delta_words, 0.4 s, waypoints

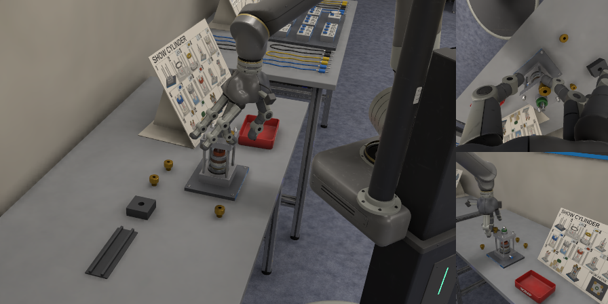R 76 651 1175, -1 100 0, -87 -1 -49, 34, tips 0 -28 176, 30 125 157, 0 29 178, -30 123 158. Base. Camera 824, 3 51 86, 100 -6 0

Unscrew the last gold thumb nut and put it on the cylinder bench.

R right 4 away 1 tipaway 0 close 4t500500500m500496499r500502498 B500500500
